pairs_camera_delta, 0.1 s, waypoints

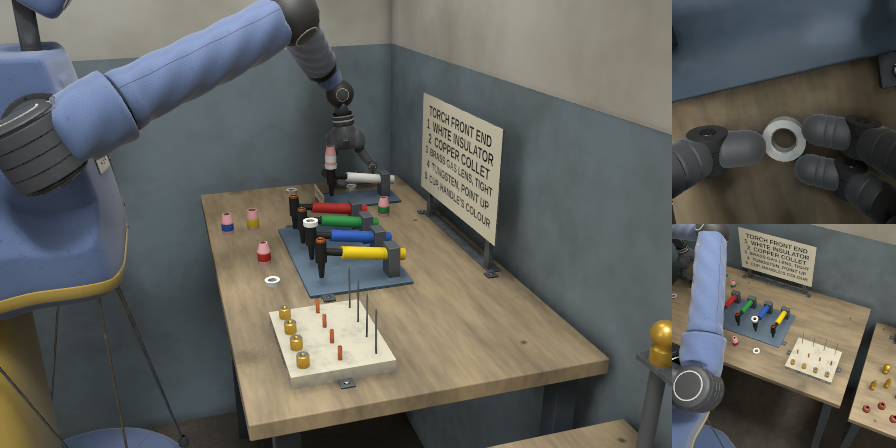R 43 -109 1884, 12 95 30, -99 10 8, 21, tips 0 -24 159, 15 21 160, -15 19 161. Base. Camera 611, -2 -93 -37

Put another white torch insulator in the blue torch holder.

position x=+0 y=-1 z=+1 grip=-7 thumb thumb_x=+0 thumb_y=+1 thumb_z=+0 index index_x=+0 index_y=-4 index_z=+0 middle middle_x=+0 middle_y=-4 middle_z=+0 | base forward=+0 left=+1 turn_left=+0.0
